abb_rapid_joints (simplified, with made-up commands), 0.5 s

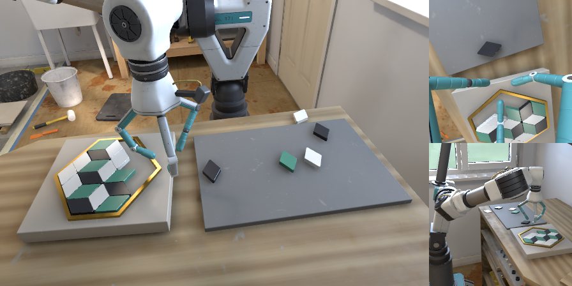R joints 144 46 -115 121 115 -81 111, 555 -171 46, 1 0 -100, 72 -69 0, 49, tips 0 -30 168, 27 16 169, -27 16 169. Torso joints 173. Base. Camera 994 -83 458, -77 1 -63, 5 100 -5
MoveAbsJ [143.6,45.6,-115.3,121.1,114.9,-80.6,111.1], v10, fine, tool0;
g_MoveTo 48.8;
Set_thumb [0.0,-30.4,168.0];
Set_index [26.5,15.7,168.9];
Set_middle [-27.1,15.6,168.9];
Set_torso [173.3];
Set_base [0.0,0.0,0.0];

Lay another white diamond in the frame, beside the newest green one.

MoveAbsJ [139.3,29.2,-108.6,117.9,117.4,-76.5,102.8], v300, fine, tool0;
Set_thumb [0.0,-30.4,169.0];
Set_index [27.1,15.0,168.2];
Set_middle [-27.6,15.5,169.5];
Set_base [0.0,-0.1,0.0];
